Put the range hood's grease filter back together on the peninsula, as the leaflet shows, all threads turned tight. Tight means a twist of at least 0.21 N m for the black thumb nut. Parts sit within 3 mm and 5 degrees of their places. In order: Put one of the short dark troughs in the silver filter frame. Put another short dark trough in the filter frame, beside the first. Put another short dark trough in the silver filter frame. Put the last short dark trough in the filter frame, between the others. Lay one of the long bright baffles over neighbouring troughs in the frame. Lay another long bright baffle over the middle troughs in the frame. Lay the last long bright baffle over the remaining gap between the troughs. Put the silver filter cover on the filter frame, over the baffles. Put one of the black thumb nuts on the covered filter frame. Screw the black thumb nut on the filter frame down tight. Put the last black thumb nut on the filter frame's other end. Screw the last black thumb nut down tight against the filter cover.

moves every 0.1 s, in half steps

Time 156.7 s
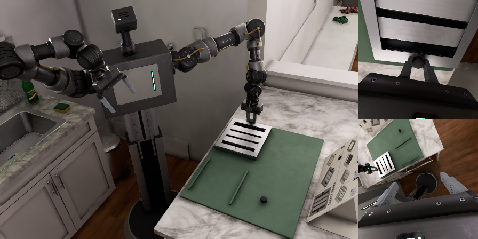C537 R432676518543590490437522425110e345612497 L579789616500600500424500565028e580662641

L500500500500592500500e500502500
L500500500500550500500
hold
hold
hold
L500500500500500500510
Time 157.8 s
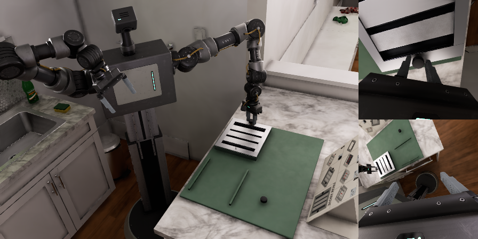C537 R432676518543590490437522425110e345612497 L579789616500600500439500580037e580662641

L500498500500398500500
L500498500502384501500
L500500500500382500500
L500500500500382500500e497506509
L499500502500384500500
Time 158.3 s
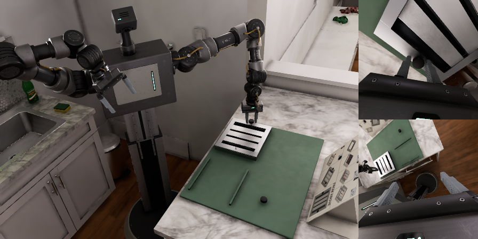C537 R432676518543590490437522425110e345612497 L579789616500600500400500491037e579662642

L500500500500382500500
L497500501500384500500
L498498499500382500500e497502508
L500498500500382500500
L501500498500382500500
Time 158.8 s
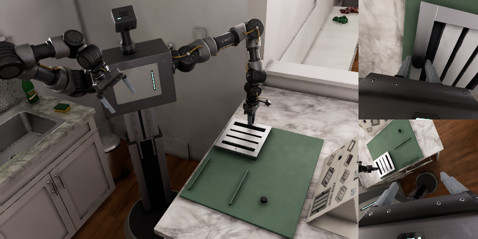C537 R432676518542590490437522425110e345612497 L579789616500600500456500410037e579663644

L500500500500382500500e498504506
L500500500500382500500
L499500502500382500500e493508512
L500500500500382500500
L500498500500382500500
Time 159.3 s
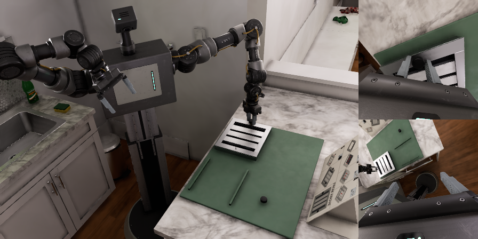C537 R432676518543590490437522425110e345612497 L579789616500600500554499416037e578664646

L500498500500382500500
L500500500500382500500
L500500500500380500500e498504506
L500500500500382500500
L500500500500382500500e497506508
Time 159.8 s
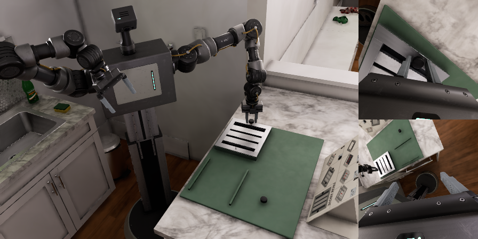C537 R432676518543590490437522425110e345612497 L579789616501600500600499503037e577665647

L499500502499382502500
L500498500499382502500
L500500500500382500500e494510511
L499500497500382500500
L498500499500382500500
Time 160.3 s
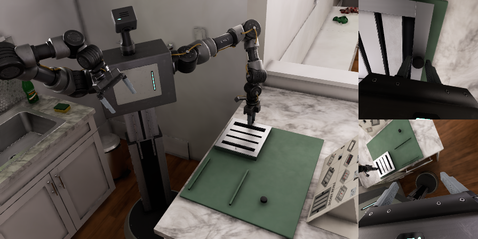C537 R432676518543590490437522425110e345612497 L579789615500600500549500587037e576666649

L499498502500380500500
L499500502500408500500
L500500500500450500500
hold
L501498498500498500500
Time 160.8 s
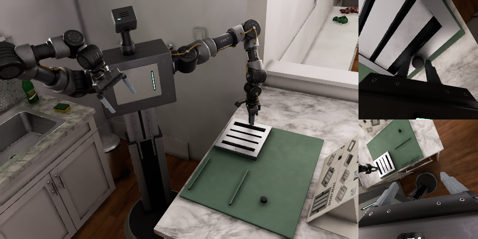C537 R432676518543590490437522425110e345612497 L579789616500600500499500600037e576667650

hold
hold
L499500502500500500463
hold
hold
hold
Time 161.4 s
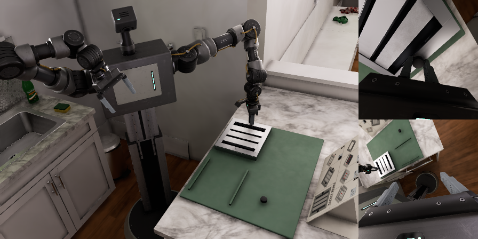C537 R432676518543590490437522425110e345612497 L579789616500600500498500600028e576666650

hold
hold
L500500500500508500500
L500500500500546500500e499502502
L500500500500588500500
L500500500500612500500
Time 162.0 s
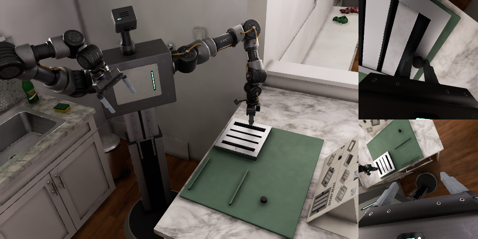C537 R432676518543590490437522425110e345612497 L579789616500600500538500593028e576667650

L500500500500618500500
L500500500500618500500e501498496
L500500500500616500500
L500500500500616500500
L500500500500618500500
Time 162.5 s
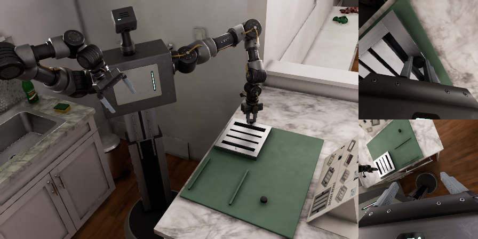C537 R432676518543590490437522425110e345612497 L579789616500600500599500516028e577665648

L500500500500618500500
L500500500500618500500e504496495
L500500500500618500500
L500500500500616500500
L500500500500618500500e501498496
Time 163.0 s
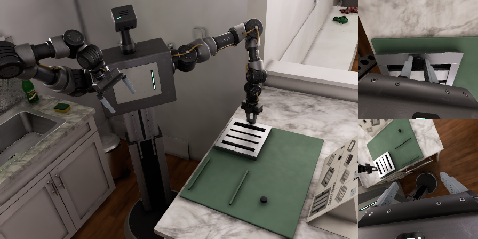C537 R432676518542590490437522425110e345611497 L579789616500600500565500424028e578664646

L500500500500618500500
L500500500500616500500
L500500500500618500500
L500500500500618500500e501498498
L500500500500618500500
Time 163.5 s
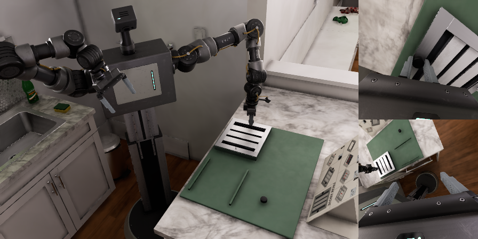C537 R432676518543590490437522425110e345612497 L579789616500600500468500405028e579663644

L500500500500616500500
L500500500500618500500
L500500500500618500500
L500500500500618500500e501498498
L500500500500618500500
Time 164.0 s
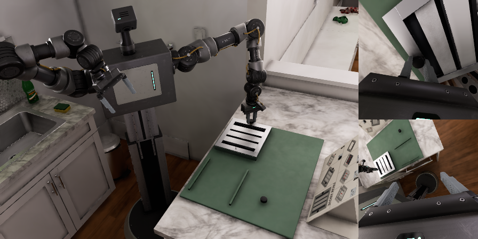C537 R432676518543590490437522425110e345612497 L579789616500600500402500478028e579662643

L500500500500618500500
L500500500500618500500
L500500500500618500500e501500498
L500500500500618500500
L500500500500610500500
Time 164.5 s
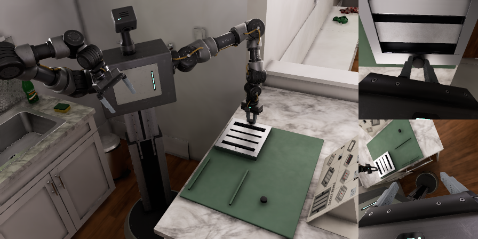C537 R432676518543590490437522425110e345612497 L579789616500600500431500572028e580662642

L500500500500572500500
hold
hold
hold
L500500500500500500510
L500500500500500500509
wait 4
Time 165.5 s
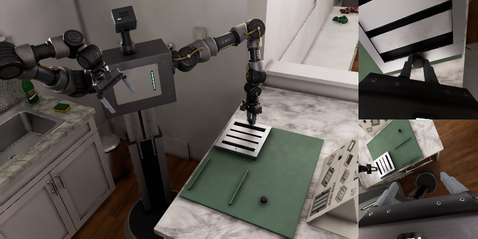C537 R432676518543590490437522425110e345612497 L579789616500600500449500586032e580662641

hold
hold
L498500499500476500500
L498500499500432500500
L500500500500396500500
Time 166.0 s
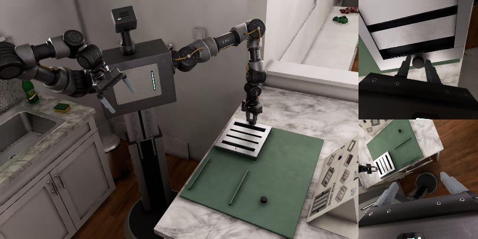C537 R432676518543590490437522425110e345612497 L579789616500600500433500574037e580662641

L500500500500384500500e496504511
L500500500500382500500
L500498500500382500500
L499498502500382500500
L500500500500382500500
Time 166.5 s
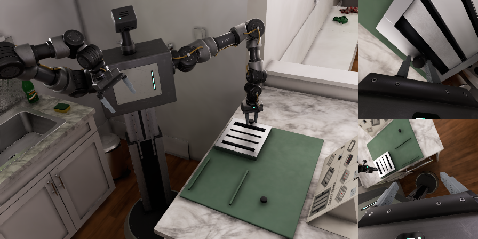C537 R432676518543590490437522425110e345612497 L579789616500600500402500482037e579662642

L498500499500382500500e497504508
L500500500500382500500
L500500500500380500500
L499500502500382500500e497502508
L500500500500382500500
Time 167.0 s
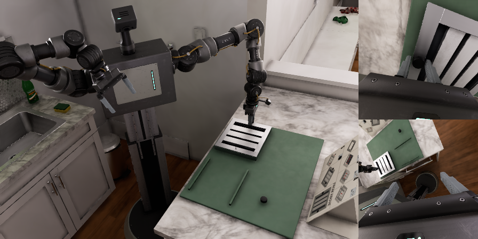C537 R432676518543590490437522425110e345611497 L579789616500600500466500406037e579663644

L500498500500384500500
L500500500500382500500e494508511
L500498500500382500500
L500500500500384500500
L499498502502384501500
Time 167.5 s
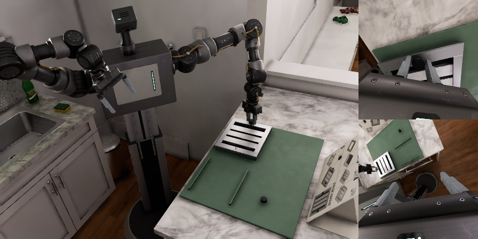C537 R432676518543590490437522425110e345612497 L579789616500600500562500422037e578664646

L498500499500382500500
L501500498500382500500e497504508
L500500500500382500500
L500500500500380500500
L497500501500382500500e494508511
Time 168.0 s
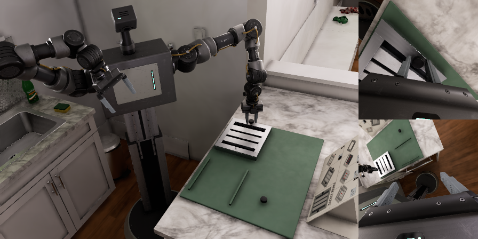C537 R432676518542590490437522425110e345612497 L579789616500600500599500514037e577665647

L500500500500384500500
L500498500500384500500
L500498500500382500500
L500500500500382500500
L500500500500380500500e493508512
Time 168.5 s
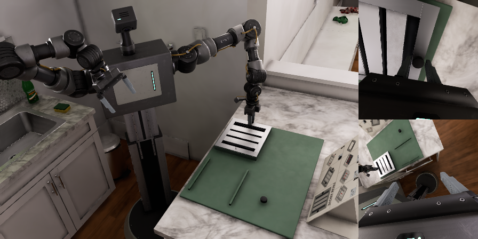C537 R432676518543590490437522425110e345612497 L579789616500600500540500592037e576666649

L500500500500406500500
L500500500500452500500
hold
hold
hold
L500500500500500500463
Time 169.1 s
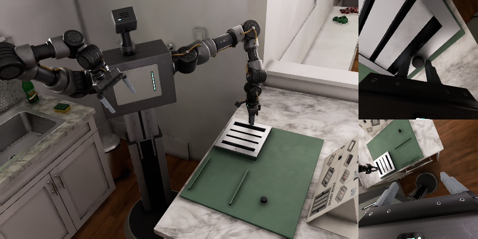C537 R432676518543590490437522425110e345612497 L579789616500600500498500600037e576667650

hold
hold
hold
hold
hold
L498498499500524500500
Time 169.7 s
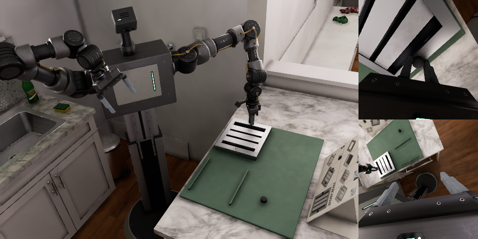C537 R432676518543590490437522425110e345612497 L579789616500600500498500600029e576667650

L498498499500564500500
L498500499500598500500
L498498499500608500500
L500498500500610500500e504494495
L499500502500612500500
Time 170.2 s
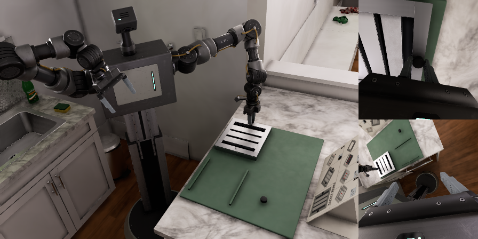C537 R432676518542590490437522425110e345612497 L579789616500600500568500574029e577666648

L499500502500612500500
L499498502500610500500e501496496
L499498502500610500500
L499498502500610500500e501496498
L499500502500612500500
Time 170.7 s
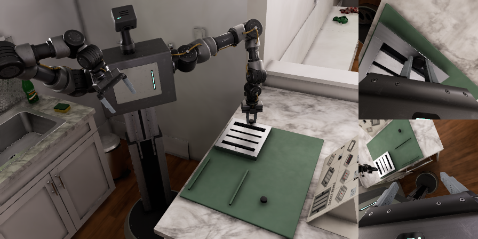C537 R432676518542590490437522425110e345611497 L579789615500600500599500486029e578665647

L500500500500612500500
L500500500500612500500e501498496
L500500500500612500500
L500500500500612500500
L502500501500612500500
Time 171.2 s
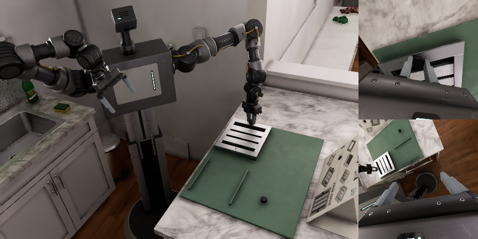C537 R432676518543590490437522425110e345612497 L578789616500600500544500410029e578664645

L502500501500610500500e501500496
L502500501500610500500
L502500501500610500500
L500500500500610500500
L500500500501612498500
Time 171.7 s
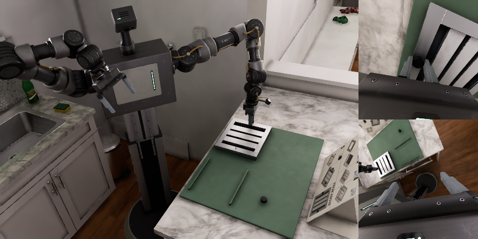C537 R432676518543590490437522425110e345612497 L579789616500600500451500413029e579663644

L500500500501612498500e501500498
L500500500500592500500
L500500500500552500500
hold
hold
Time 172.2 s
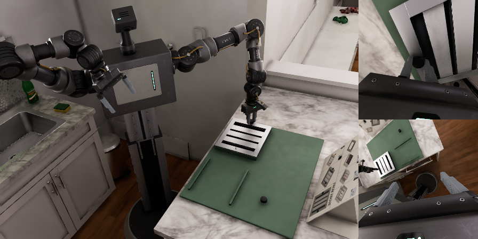C537 R432676518543590490437522425110e345612497 L579789616500600500411500455028e579663643

hold
L500500500500502500512
hold
hold
hold
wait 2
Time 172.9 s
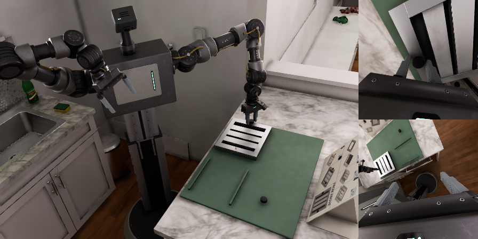C537 R432676518543590490437522425110e345612497 L579789616500600500411500455040e579663643

L500482500
L500466500500500500506
L500460500
L498464499
L497478501
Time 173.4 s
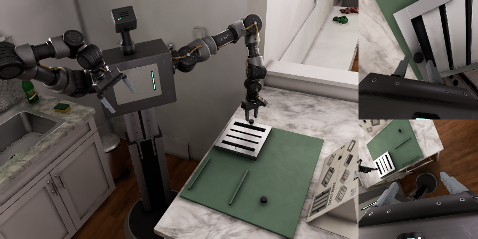C537 R432676518543590490437522425110e345612497 L579782616500600500410500455046e577658646

L500492500
hold
hold
hold
hold
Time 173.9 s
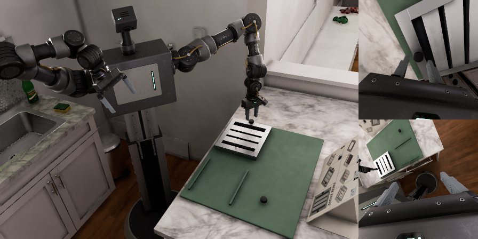C537 R432676518542590490437522425110e345612497 L579781616500600500411500455046e576657647

hold
Le497506509
Le489516524
Le487520529
Le484528532
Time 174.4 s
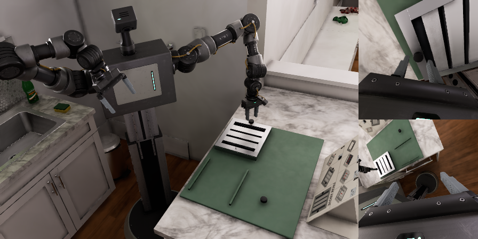C537 R432676518542590490437522425110e345612497 L579781616500600500411500455046e575660650

Le484526532
Le485528531
Le482532532
Le483534528
Le481540529
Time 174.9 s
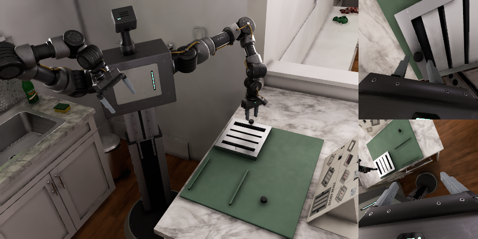C537 R432676518542590490437522425110e345612497 L579781616500600500411500455046e570667658

Le482540527
Le482544527
Le480542527
Le482538519
hold
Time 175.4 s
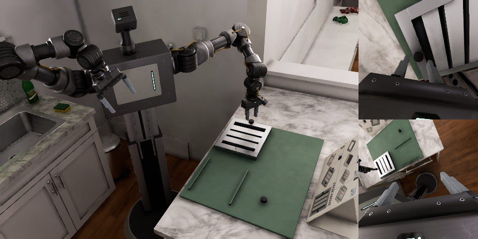C537 R432676518543590490437522425110e345612497 L579781616500600500411500455046e565678665

hold
hold
hold
L499490485500494500500
L497482467500488500500
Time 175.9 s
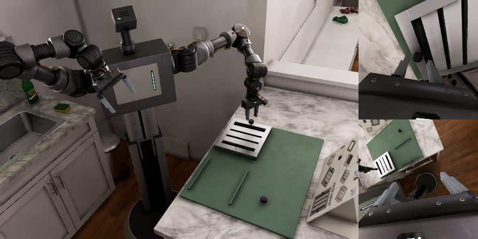C537 R432676518543590490437522425110e345612497 L579780614500600500412500453046e565678664

L497480444500480500500
L496482424500474500500e543508446
L494486406500468500500e553512424
L493488395500464500500
L492490388500460500500
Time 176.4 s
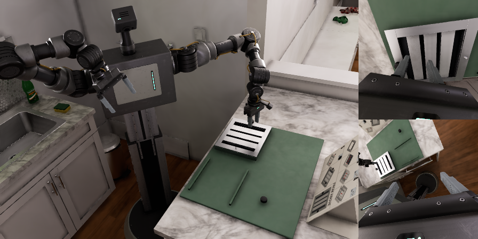C537 R432676518543590490437522425110e345612497 L577776592500600500427500432046e577679649

L491494390500460500500
L492494388499460502500
L492494387499460502500
L494496389500460500500
L493498391500460500500
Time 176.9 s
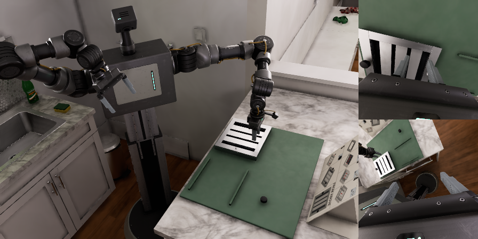C537 R432676518543590490437522425110e345612497 L575775564500600500455500411046e588678619

L491498390500460500500e515494382
L491498390500460500500e507490381
L494498389498460499500
L494500389498460499500
L493502391500462500500
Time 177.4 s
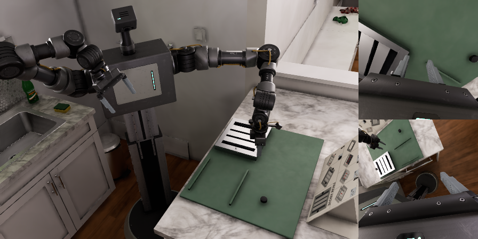C537 R432676518542590490437522425110e345612497 L574775536500600500488500401046e589677590

L492502388500462500500
L493502391500460500500
L493504391500460500500e469504399
L493506391498462499500e464504402
L492506388499462497500
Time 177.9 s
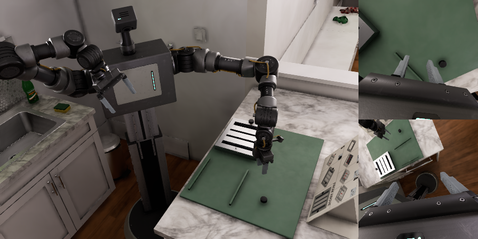C537 R432676518542590490437522425110e345612497 L572776508500600500523500403046e582679564

L492510388501460498500
L492514393500462500500
L494518404498466499500
L495522421498472499500
L497528454498482499500
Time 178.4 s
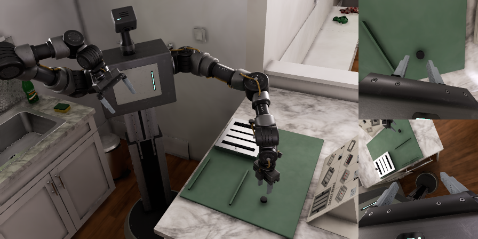C537 R432676517542590490437522425110e345612497 L570780484499600500550501414046e568684540

L500530483
L503522499
L502512501
L502506501
hold
